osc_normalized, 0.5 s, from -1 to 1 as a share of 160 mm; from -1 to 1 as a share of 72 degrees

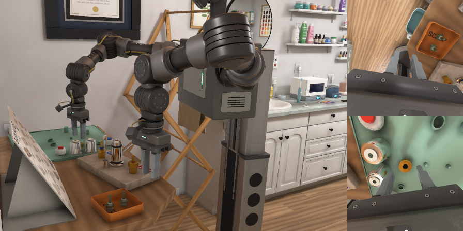R 545 -340 67, -1 0 -100, 47 -88 0, 54. L 409 359 161, 0 0 -100, 43 -90 0, 28. Base. Camera 663 1221 550, -34 -91 -24, -94 34 3

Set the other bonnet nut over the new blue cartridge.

[0.005, 0.000, -0.015, -0.001, 0.000, 0.014, 0.02, 0.000, 0.000, 0.000, 0.000, 0.000, 0.000, 0.48, 0.000, 0.000, 0.000]
